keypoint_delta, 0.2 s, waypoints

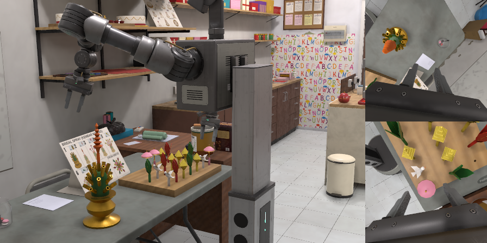R 135 572 2429, -17 97 -17, -69 0 73, 84. L -457 273 1758, -32 95 2, -95 -32 4, 41. Base. Camera 769, 0 19 98, 100 2 0

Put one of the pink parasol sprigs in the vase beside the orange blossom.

R505536501498499498498498499 L500500500500500501500500501 B500500500
